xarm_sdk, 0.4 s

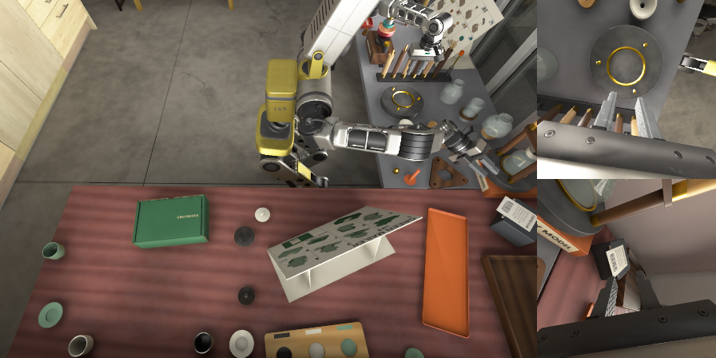R 657 -285 166, 76 -55 -34, 26 -22 94, 30. L 485 190 172, 0 0 -100, -100 0 0, 30. Base. Camera -47 -793 1014, -5 46 -89, 100 7 -3
right.set_servo_cartesian([656.7, -285.0, 165.9, 109.7, -1.4, 53.8])
right.set_gripper_position(234)
left.set_servo_cartesian([485.3, 189.6, 172.0, -179.9, 0.2, -90.1])
left.set_gripper_position(229)
base.move(0.0, 0.0, 0.0)

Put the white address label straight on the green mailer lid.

right.set_servo_cartesian([701.9, -335.6, 105.5, 109.8, -1.5, 53.4])
left.set_servo_cartesian([485.5, 189.5, 172.0, -179.9, 0.2, -90.1])
base.move(-0.1, 0.0, 0.0)
